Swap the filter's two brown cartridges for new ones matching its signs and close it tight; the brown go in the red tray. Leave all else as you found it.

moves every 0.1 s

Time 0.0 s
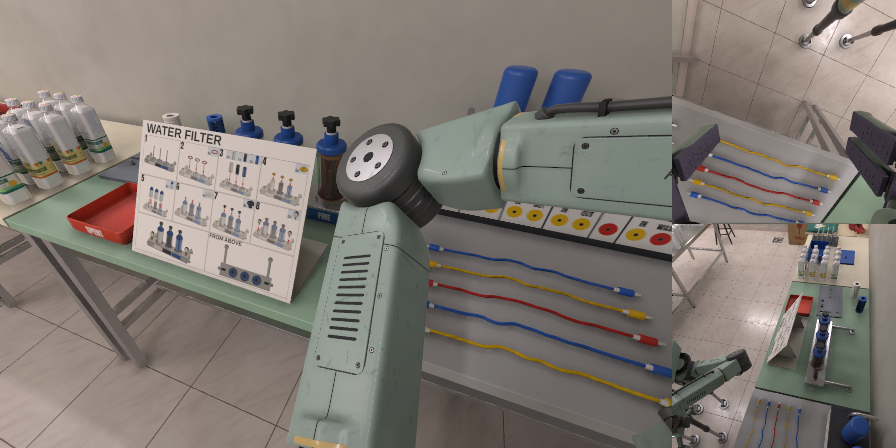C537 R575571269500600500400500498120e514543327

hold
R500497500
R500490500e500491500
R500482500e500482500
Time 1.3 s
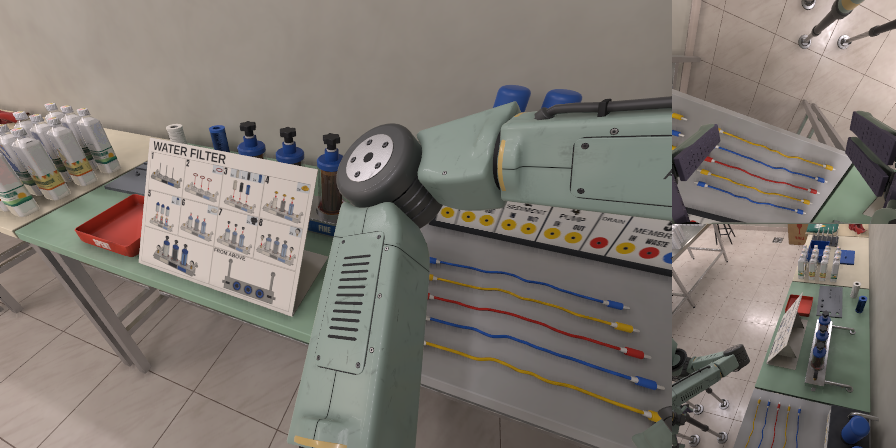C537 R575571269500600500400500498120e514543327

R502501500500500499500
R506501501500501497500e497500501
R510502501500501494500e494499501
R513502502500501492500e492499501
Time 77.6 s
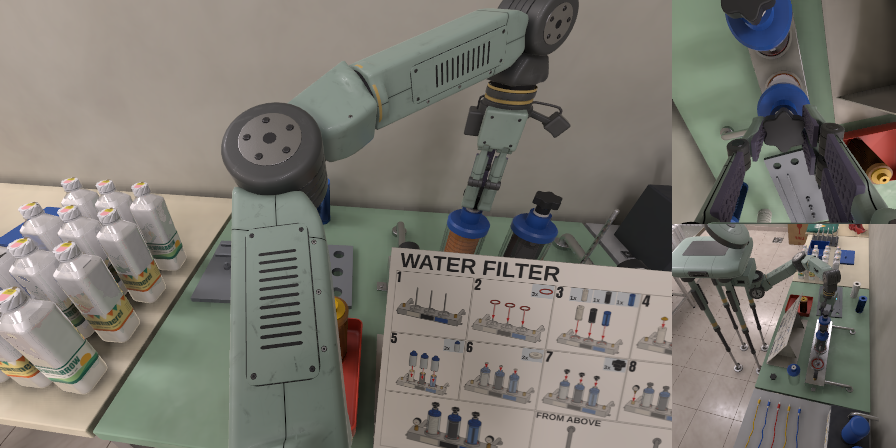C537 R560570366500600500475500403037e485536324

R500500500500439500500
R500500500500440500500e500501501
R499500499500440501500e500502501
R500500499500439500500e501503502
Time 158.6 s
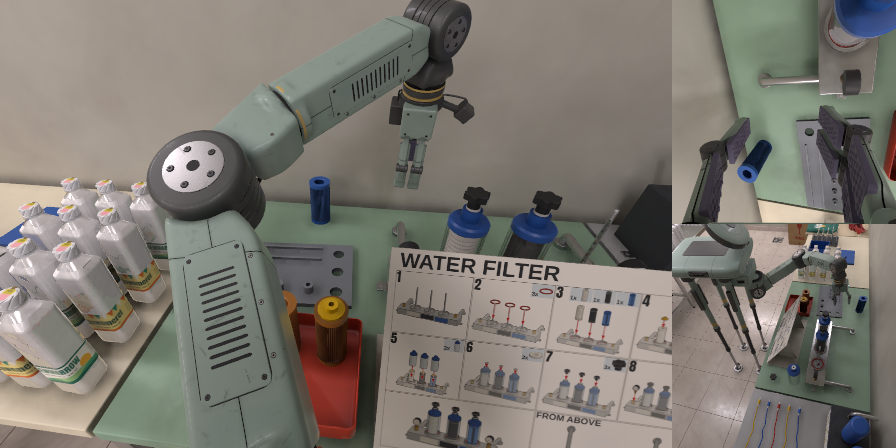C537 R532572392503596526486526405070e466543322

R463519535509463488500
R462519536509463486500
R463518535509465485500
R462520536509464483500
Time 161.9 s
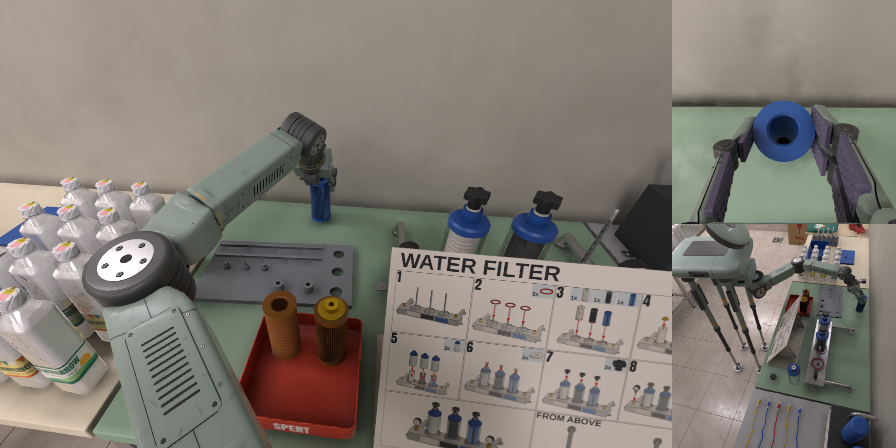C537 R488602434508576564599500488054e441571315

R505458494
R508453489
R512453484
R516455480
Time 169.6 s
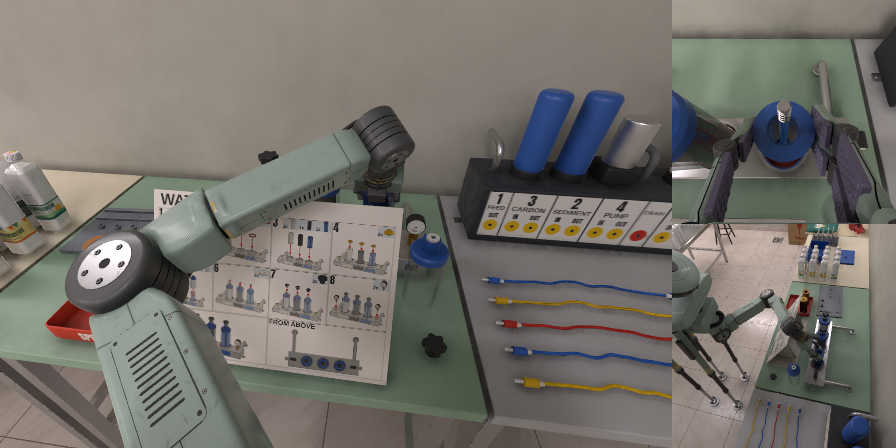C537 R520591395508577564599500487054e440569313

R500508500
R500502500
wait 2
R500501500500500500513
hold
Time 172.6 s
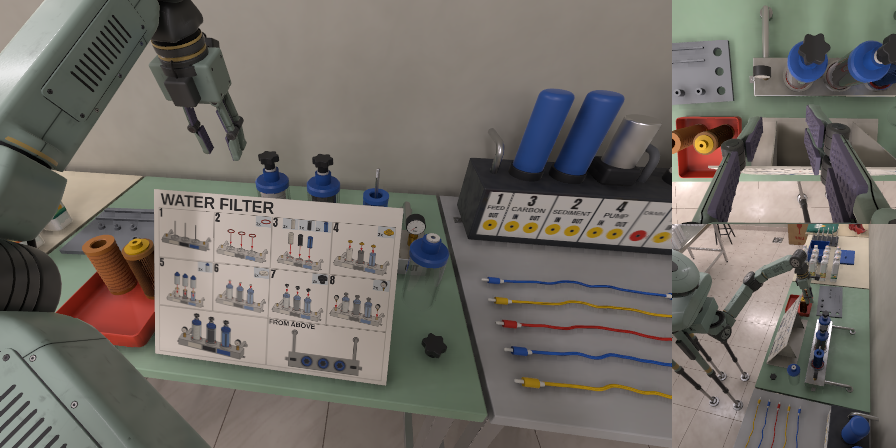C537 R447554378504596526599500487044e428545289

R448498488492500501500
R448499488491500502500
R448503488491500502500
R451509489492500502500e505493502
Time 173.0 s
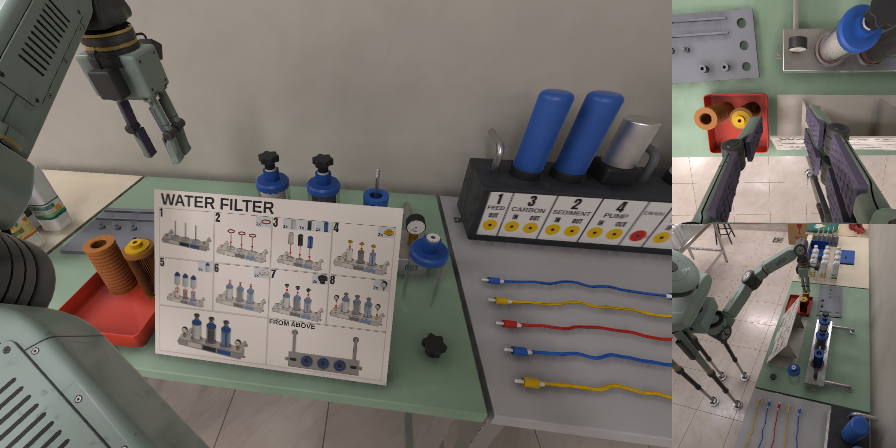C537 R424553372503599514599499487044e429543289

R453519490492499502500e502497501
R457527490493499502500
R464537492494500502500
R472545494495500501500
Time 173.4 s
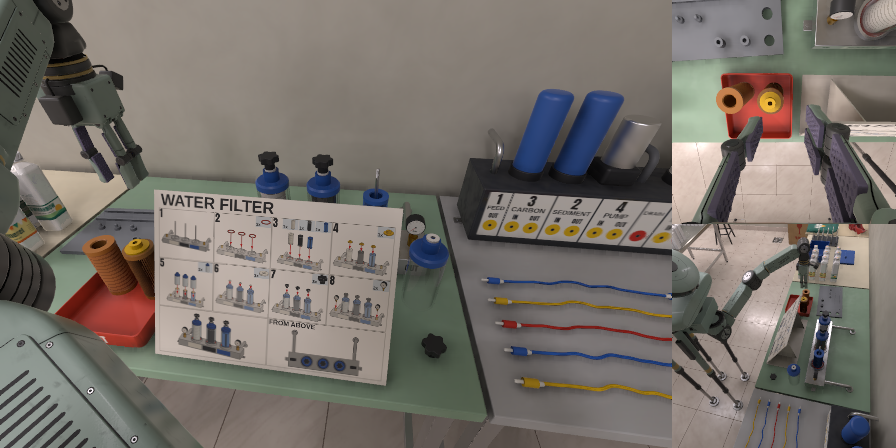C537 R406565368501600503599499487044e428545289

R482548497497500501500
R490550498e483521487
R495545499499500501500e488514486
R498536499
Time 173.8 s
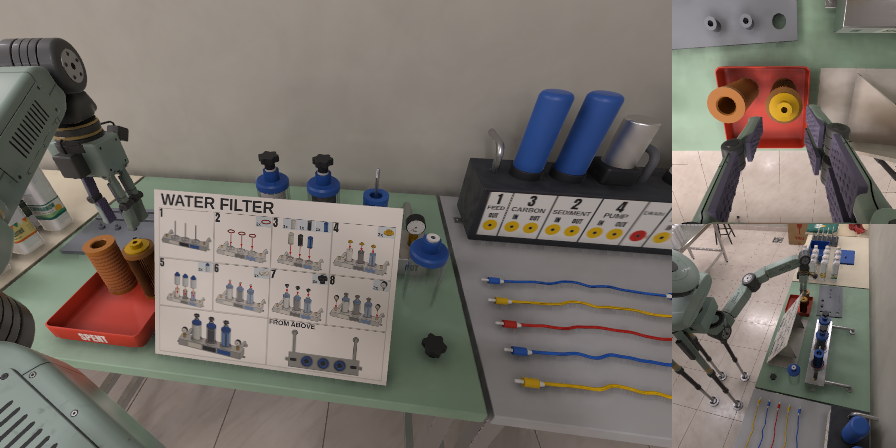C537 R400585367500600500599500487044e422553284

R500522500
R501510500
hold
hold
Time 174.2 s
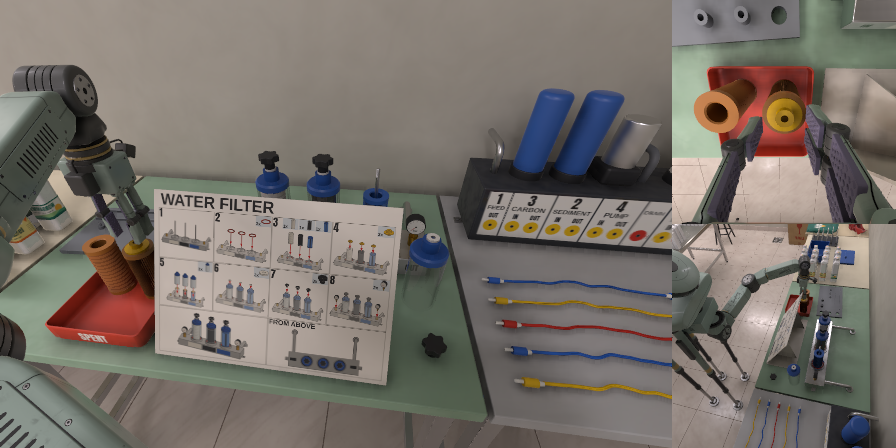C537 R400591367500600500599500487044e420556282

hold
R500505500
R500511499
R500515499
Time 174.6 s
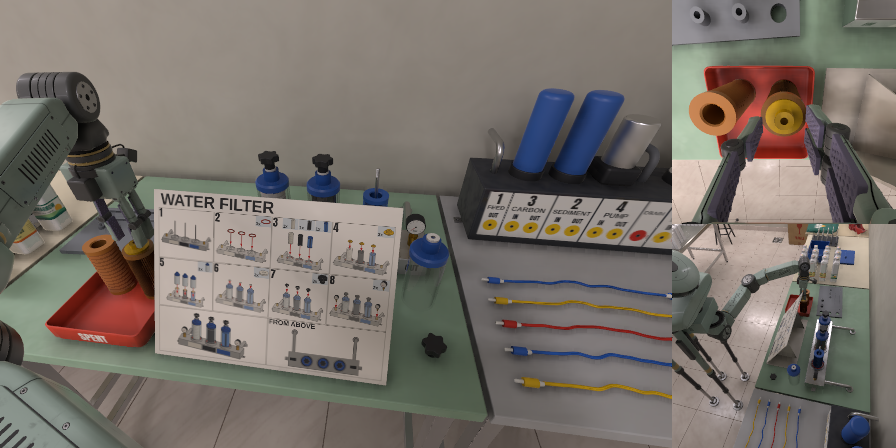C537 R400594366500600500599500488044e419557282

R500513500
R500508500
R500502500
hold
R500500500500500500471
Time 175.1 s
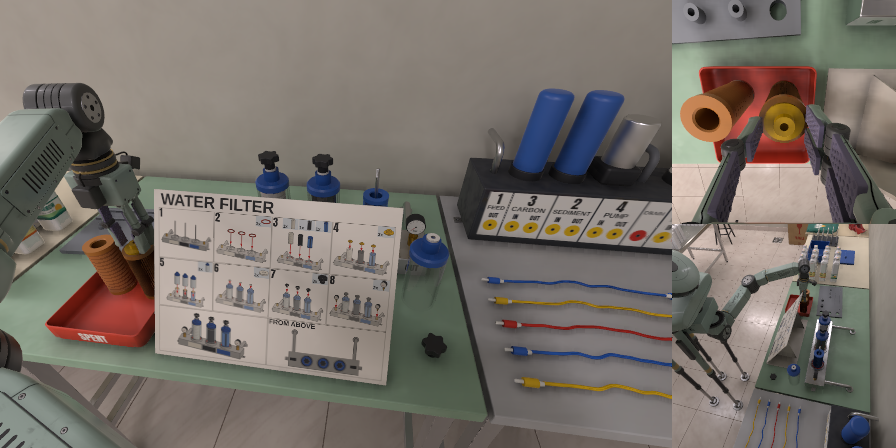C537 R400597366500600500599500487044e419559281

hold
hold
hold
hold
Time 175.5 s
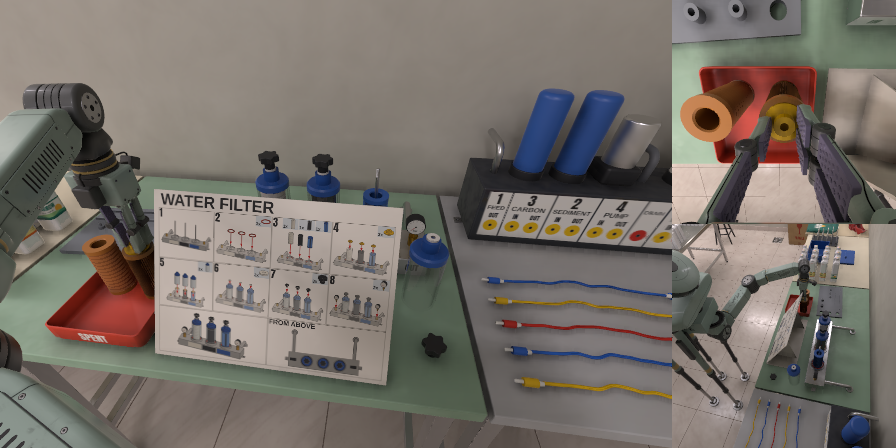C537 R400597366500600500599500487022e419559281

hold
hold
hold
R500497500500500500494
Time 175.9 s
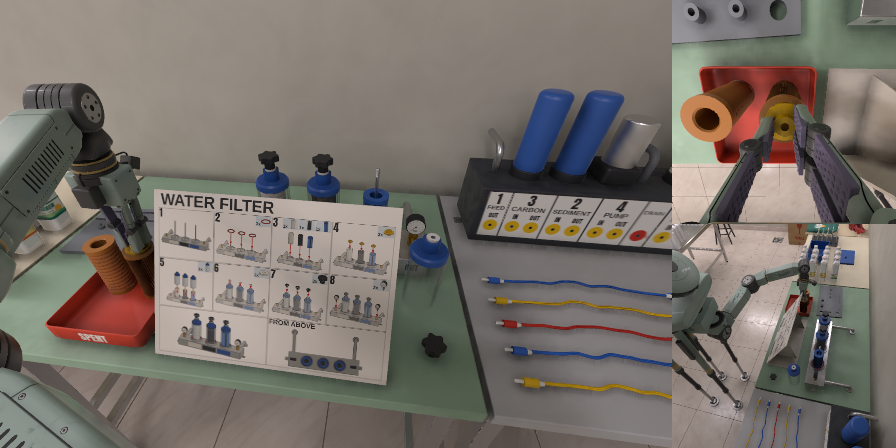C537 R400597366500600500599500487020e419559281

R500482500
R500465500
R502452501
R504447501
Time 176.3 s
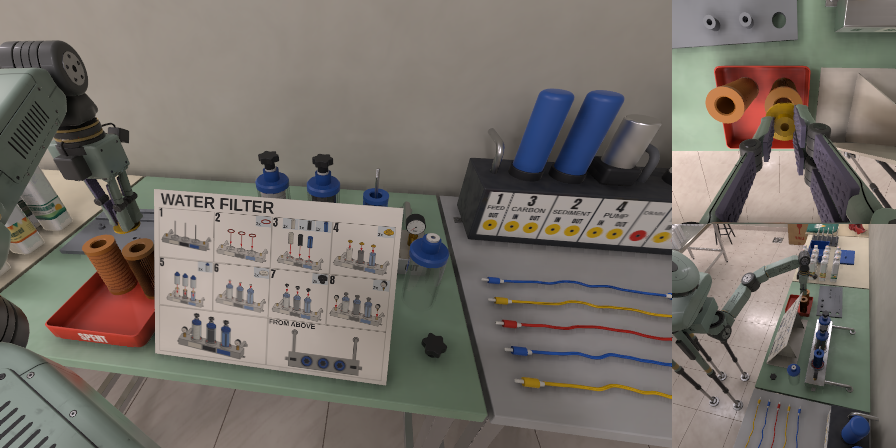C537 R401581366500600500599500487020e422552284

R509446502
R516447504
R527451506e525472515
R536460508e525471510
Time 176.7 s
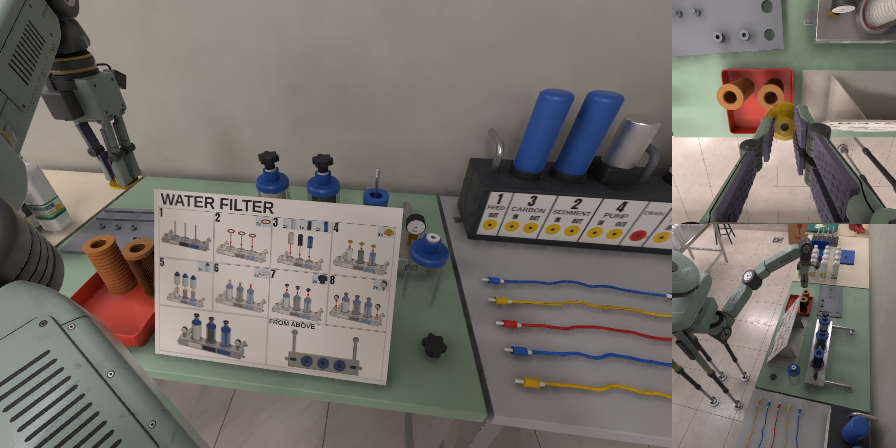C537 R410559368500600500599500487020e432540291

R543471510e522475507
R549480512e517482506
R554490514e513489505
R554497513
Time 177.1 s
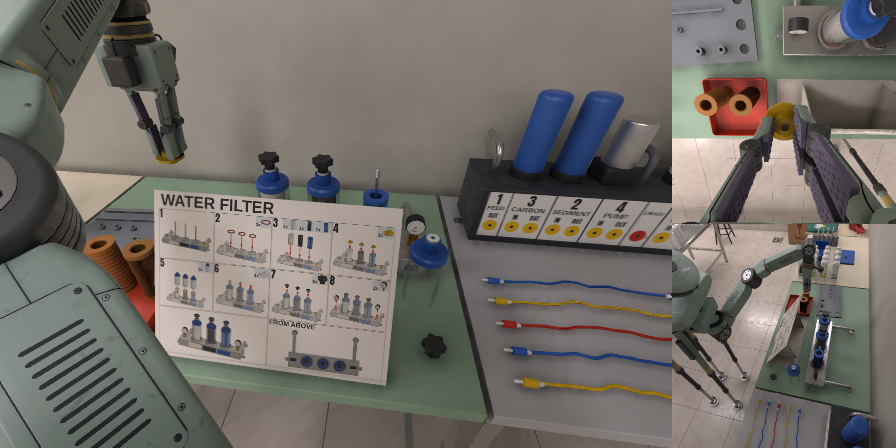C537 R431552374499600500599501487020e440532293

R554502513
R555503513
R556503513
R555503513
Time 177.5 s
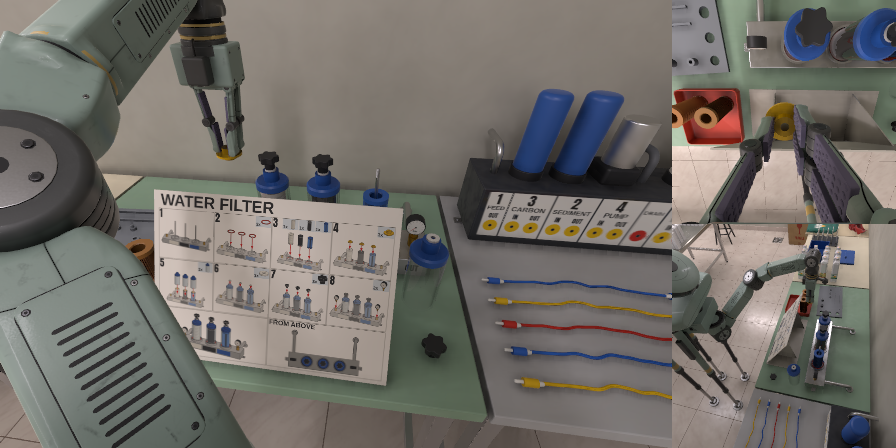C537 R455553379499600500599501487020e444531298

R556503513
R556504513
R554504513
R554504514
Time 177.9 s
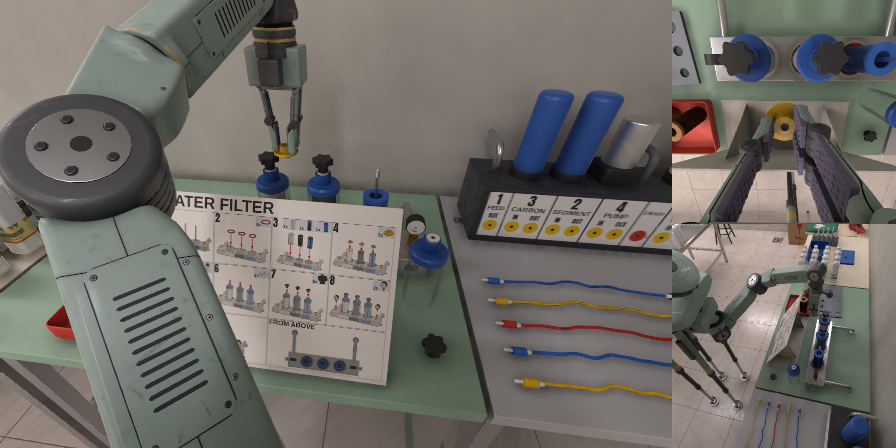C537 R479555385500600500599500487020e453530305

R555503514
R554503513
R555503513
R555504513
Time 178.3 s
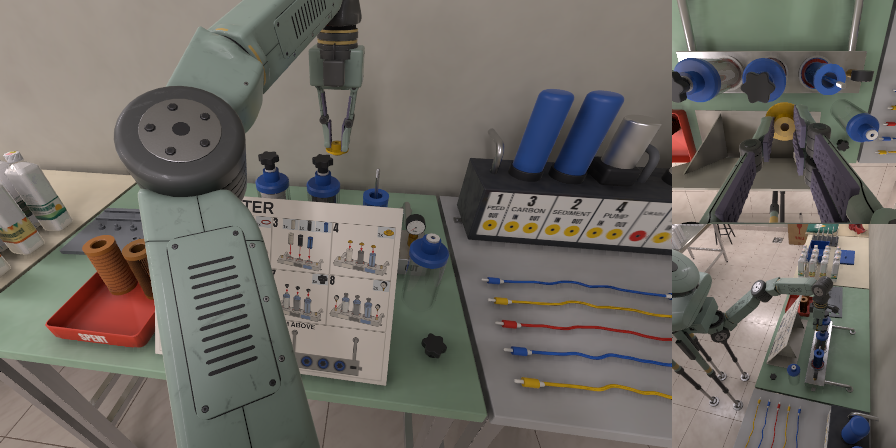C537 R502556391500600499599500487020e467531315

R553506512
R547509511
R532516508
R517521504
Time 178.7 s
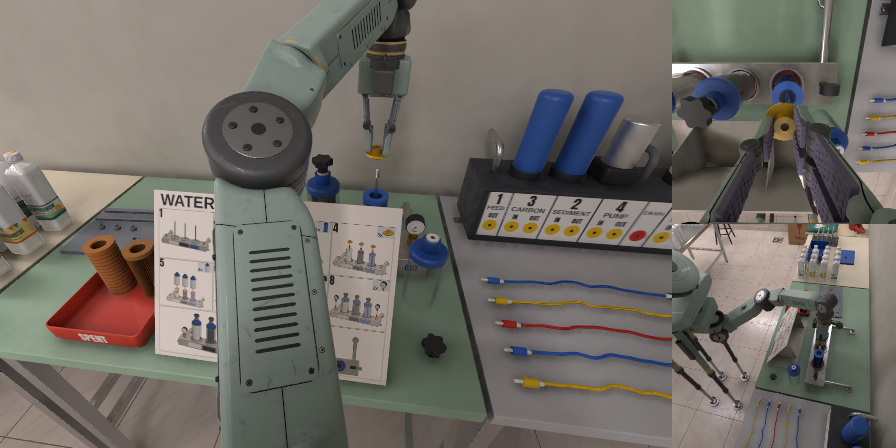C537 R519562395499600500599501487020e480534321

R505515501
R500505500
R500500500
hold
R500501500
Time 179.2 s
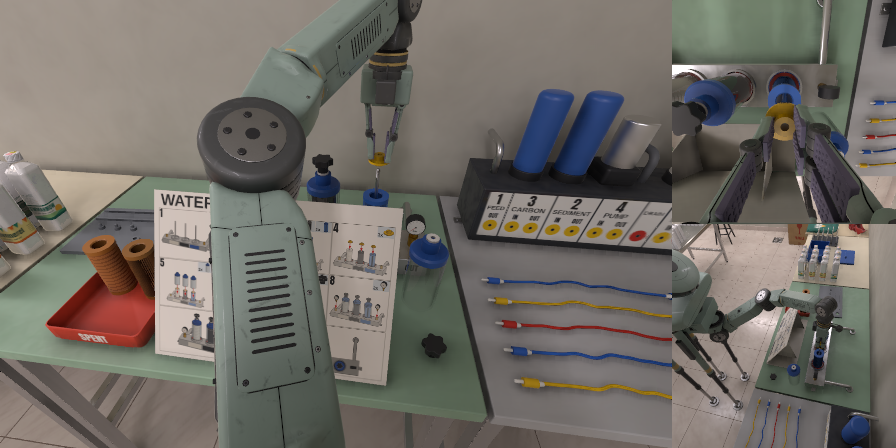C537 R520564395500600500599500487020e479535322

R500505500
R500510500
R500513500
R499514500
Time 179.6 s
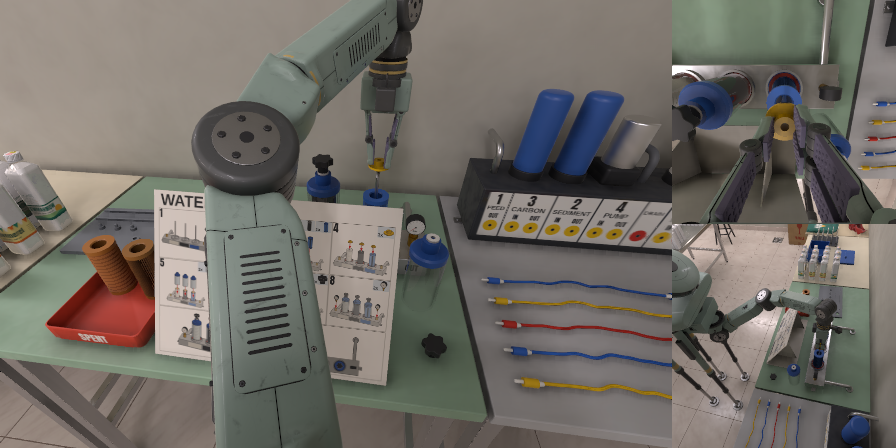C537 R520568395500600500599500487020e477536322

R500517500
R500521500
R500526500
R500528500
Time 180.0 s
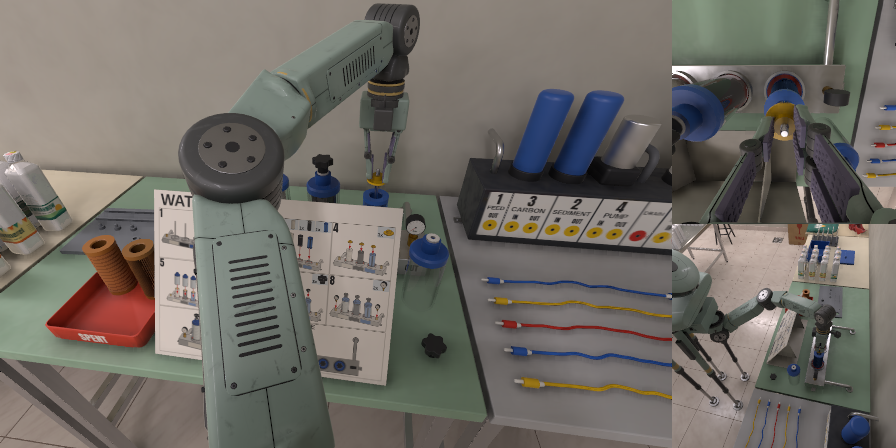C537 R520577395500600500599500488020e473540322

R500523500
R500517500
R500508500
hold
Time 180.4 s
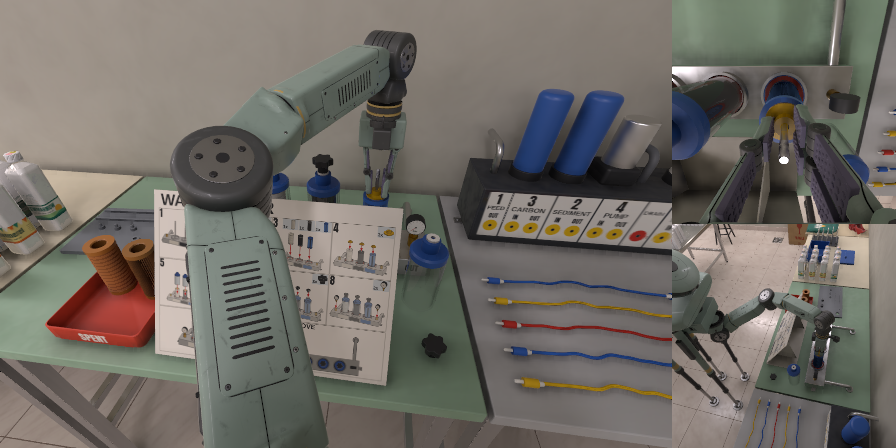C537 R520584395500600500599500487020e470542323

hold
R500500500500500500512
hold
hold
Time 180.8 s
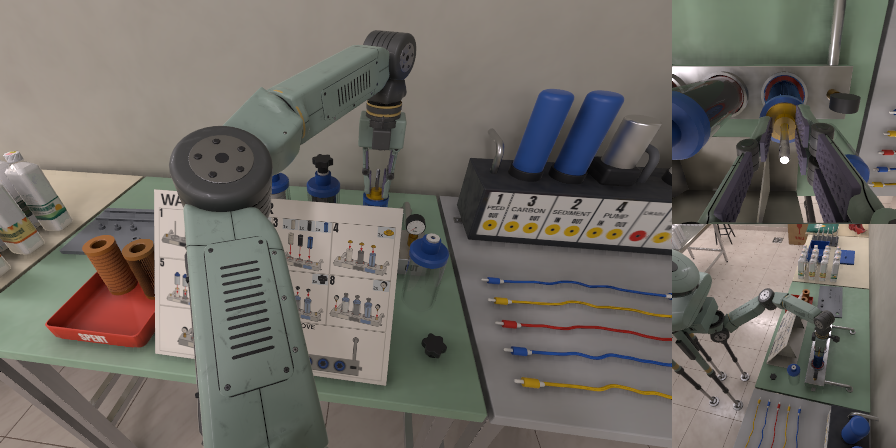C537 R520584395500600500599500488028e470542323

hold
hold
hold
R500492500
R500477500
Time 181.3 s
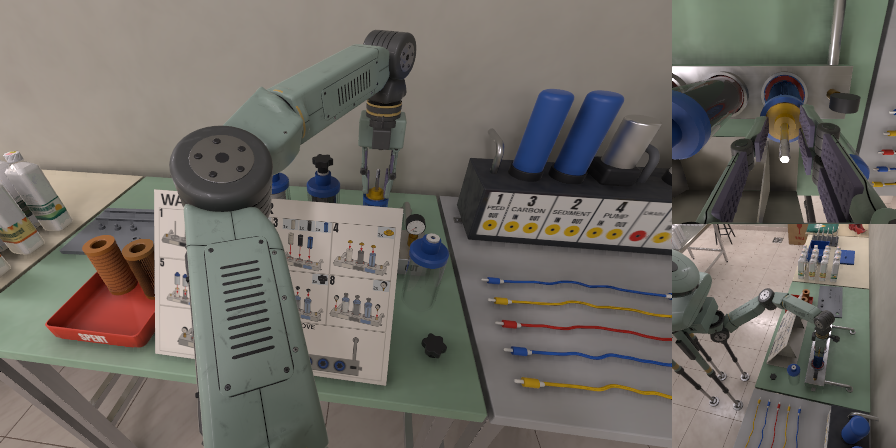C537 R520583395500600500599500488032e470542323

R501465499
R501460497501500500500
R505469493503500499522
R511485485505500499500
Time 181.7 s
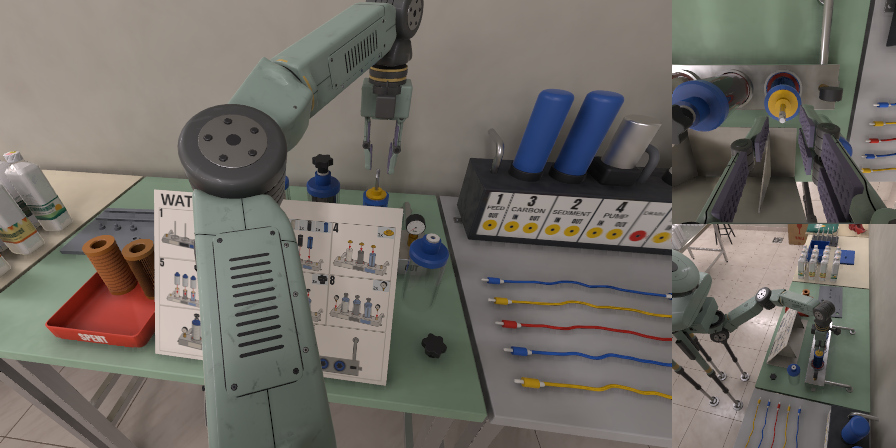C537 R521568394501600502599500487032e474536321

R516502476507500499500e475500491
R521514467509500499500e466514494
R524521463510500499500e467522497
R526523462511500498500e473520498
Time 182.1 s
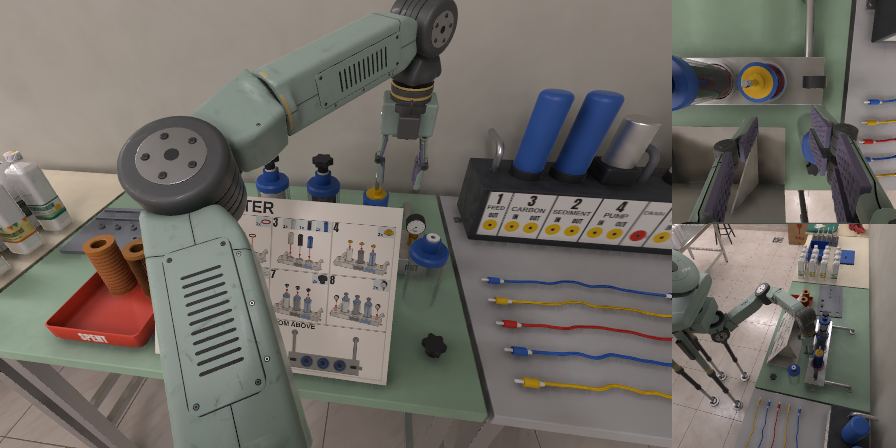C537 R530572381501599515599501487054e462539318

R526523462511500498500e479512496
R524522463510500498500e486513499
R522519467508500498500e492517504
R517515474506500498500e497512504
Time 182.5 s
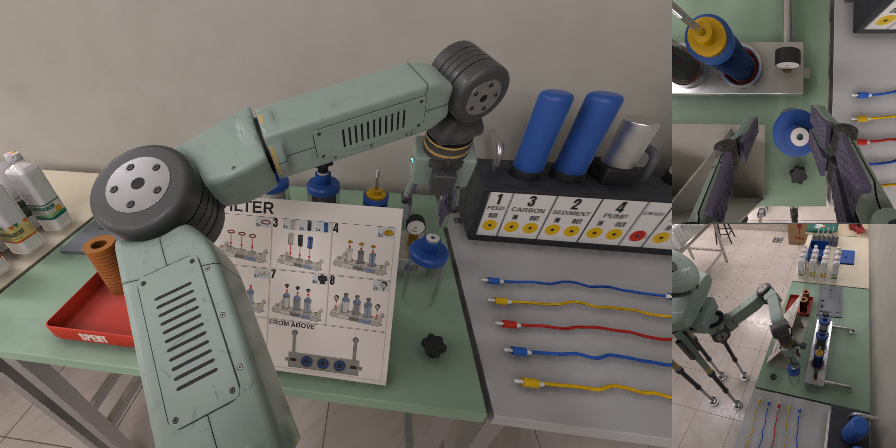C537 R540582366504595531599500488054e455546317

R511510483504501499500
R505505492
hold
hold
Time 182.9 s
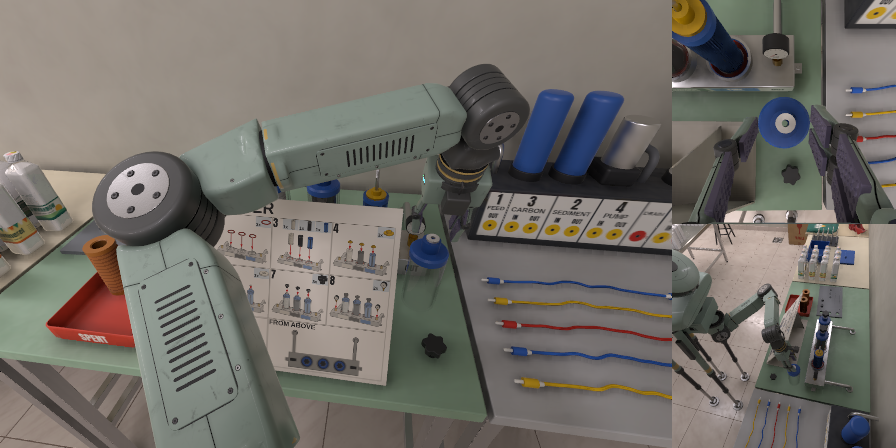C537 R543585361505594535599500487054e455547317

hold
R501500500496500501482
R501500501493500501500
R501500502492500501500
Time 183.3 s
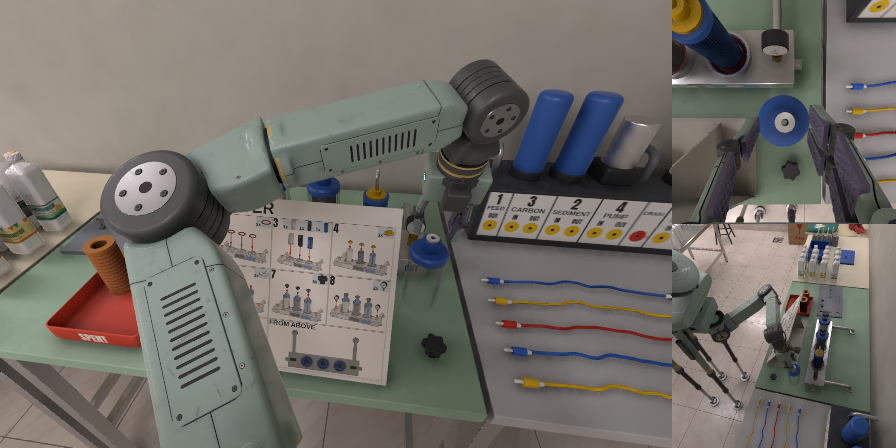C537 R543585361504595530599500487047e456547318

R500501501492500501500
R501501501492500501500
R501501501492500501500
R500501501493500501500
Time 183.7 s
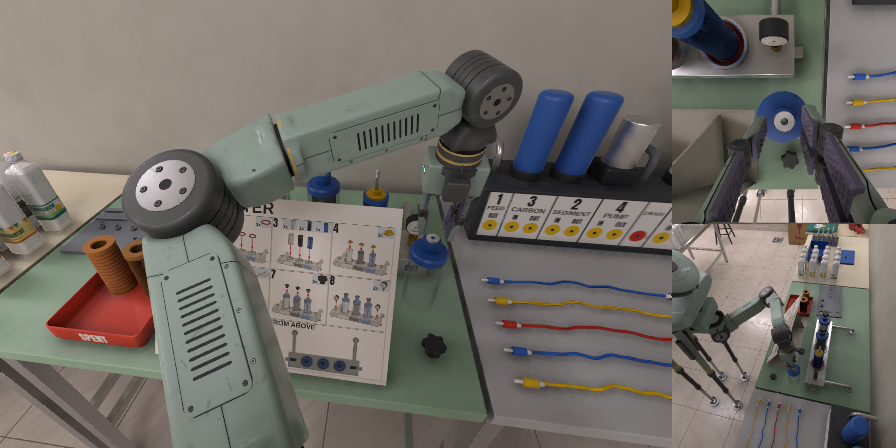C537 R544585362503598518599500487036e460548321

R500501501493500501500
R500501501492500501500
R501501501492500501500
R501502501493500502500
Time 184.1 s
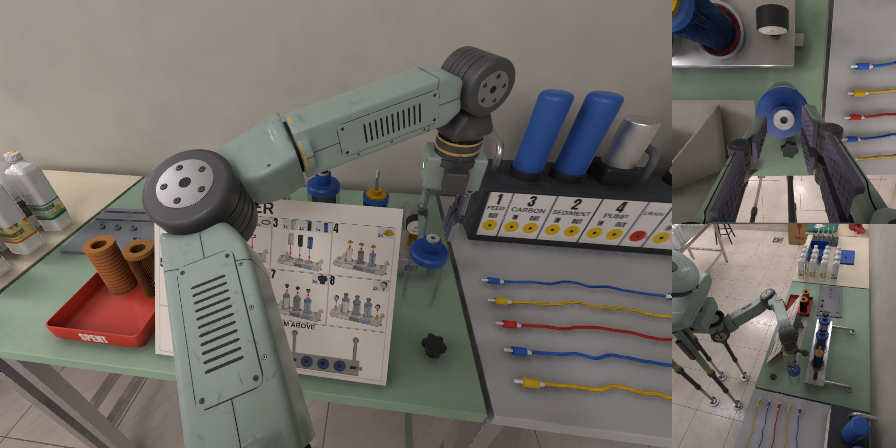C537 R544585362501600506599499487036e463549323

R500503501494500501500
R500507501496500501500
R500511501
R500508500
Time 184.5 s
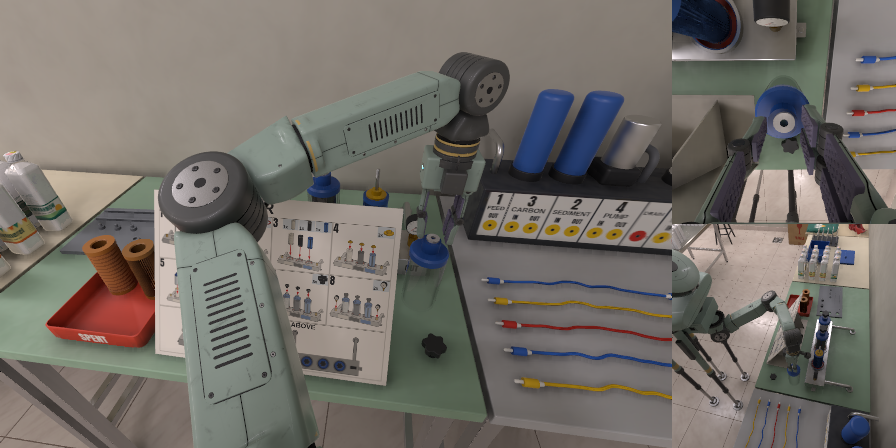C537 R544588363500600500599500487036e465550325

hold
hold
R500500500500500499483
hold
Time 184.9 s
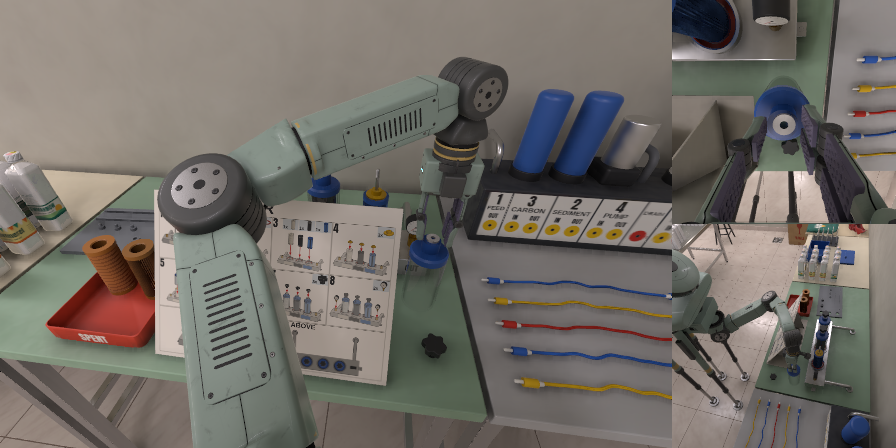C537 R544589363500600500599500487035e465551325

R500500500
hold
hold
hold
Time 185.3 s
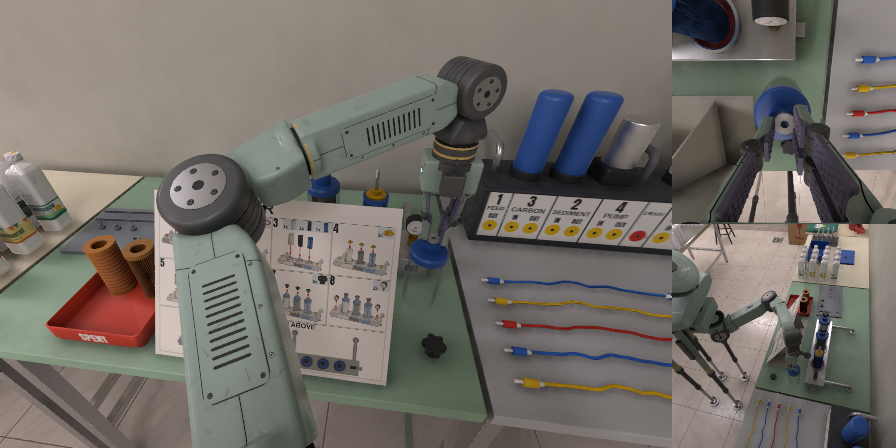C537 R544589363501600500599499487019e465551325

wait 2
R500500500
R500498500500499501514
hold
R500499500500500500500
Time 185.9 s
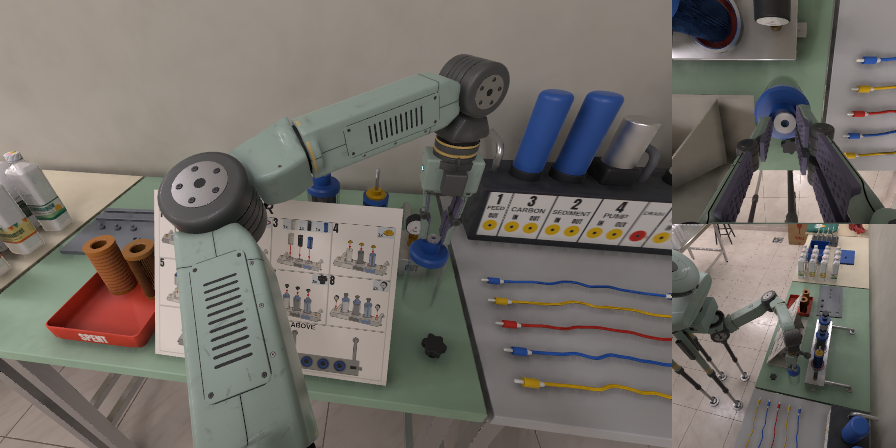C537 R544588363500600500599500488028e465550324

hold
hold
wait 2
R500501500
R501502500
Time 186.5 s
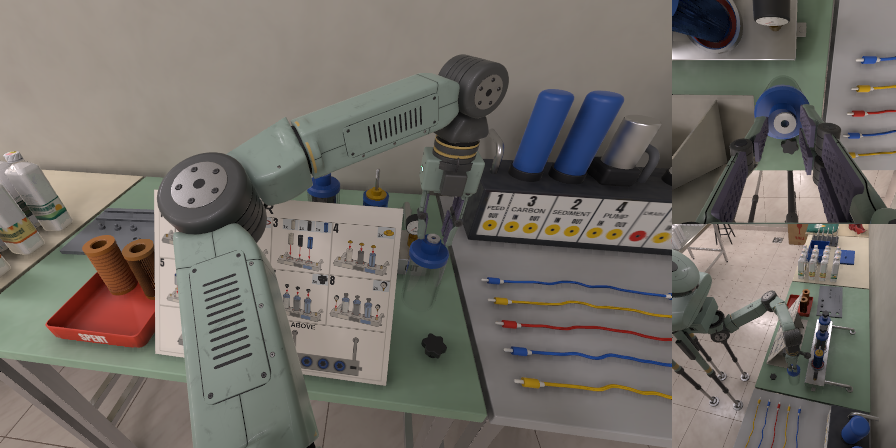C537 R544588363500600500599500487033e465550324

R501503500
hold
hold
R500500500500500500486
hold
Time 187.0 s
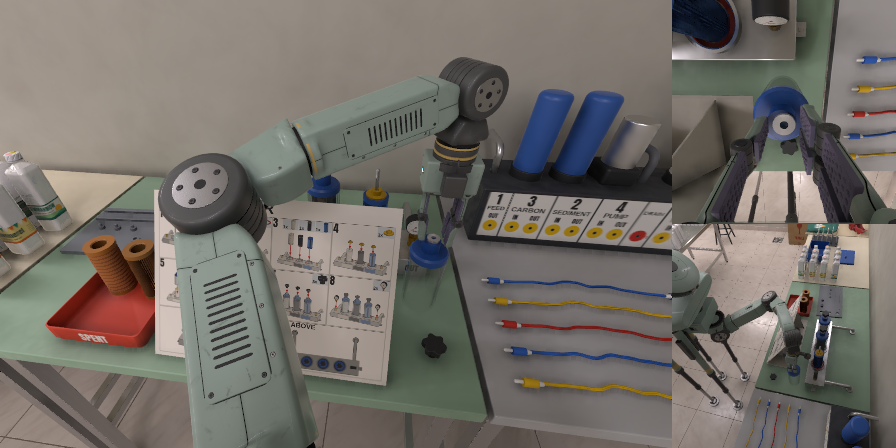C537 R544589363500600500599500487032e465551325

hold
hold
hold
R500502500
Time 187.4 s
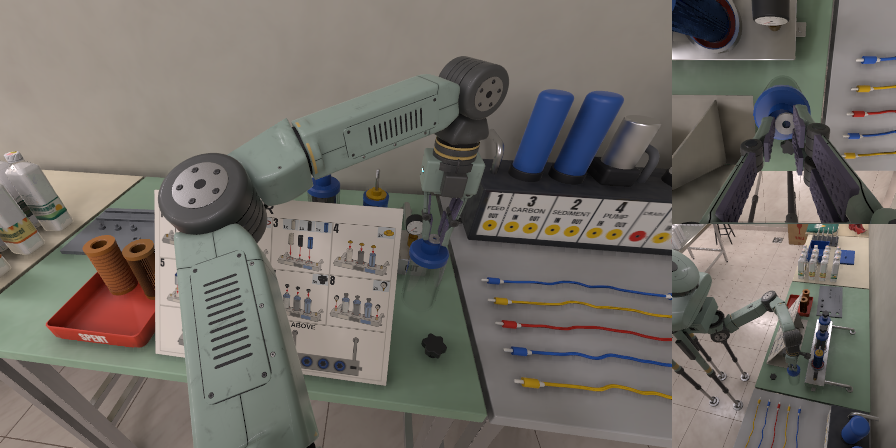C537 R544589363500600500599500487019e465551325

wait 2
R500499500
R500498500500500500515
R500498500
hold
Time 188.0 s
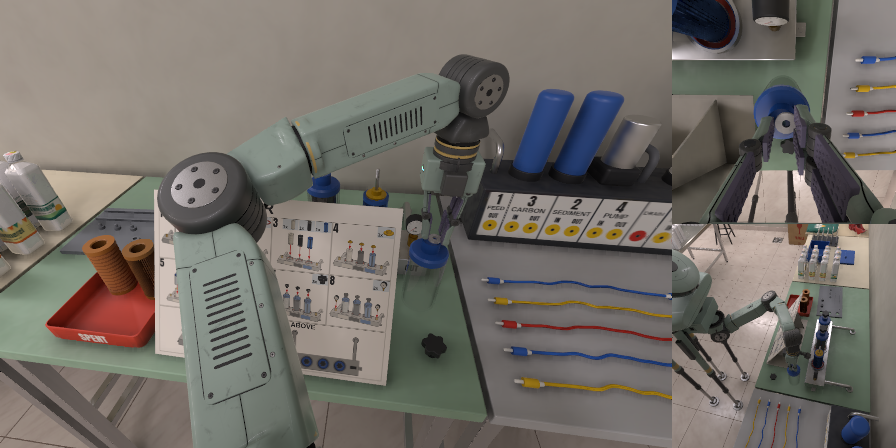C537 R544588363500600500599500487023e465550324

hold
hold
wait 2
R501501499
R503503499
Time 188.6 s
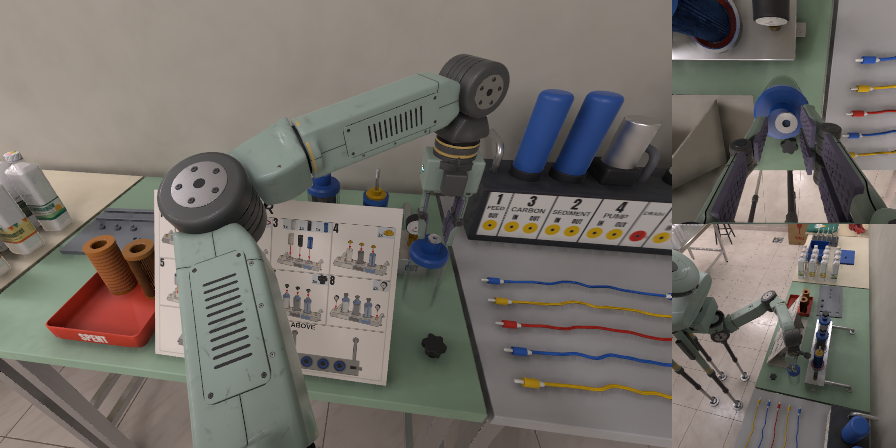C537 R544588362500600500599500487033e465550324

R502504500
R501504500
hold
R500501500
